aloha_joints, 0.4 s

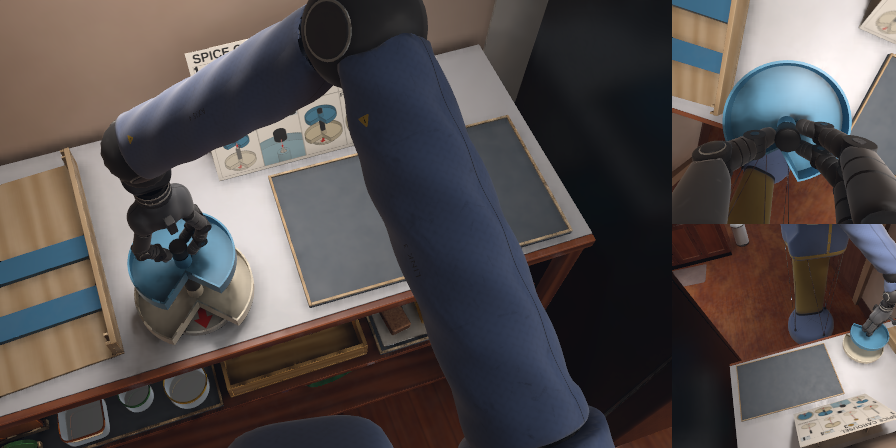R joints 121 -10 -137 94 -35 27 -101, 725 193 222, 0 1 -100, 44 -90 -1, 23, tips 0 -21 176, 15 25 178, -15 25 178. Torso joints 843. Base. Camera 74 -7 1339, 50 -7 -86, -15 -99 0
[2.105, -0.182, -2.391, 1.636, -0.619, 0.465, -1.768, 0.15, 0.000, -0.021, 0.176, 0.015, 0.025, 0.178, -0.015, 0.025, 0.178, 0.843, 0.000, 0.000, 0.000]

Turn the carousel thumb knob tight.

[2.012, -0.109, -2.249, 1.604, -0.833, 0.411, -0.991, 0.06, 0.000, -0.011, 0.172, 0.015, 0.015, 0.175, -0.015, 0.016, 0.175, 0.843, 0.000, 0.000, 0.000]
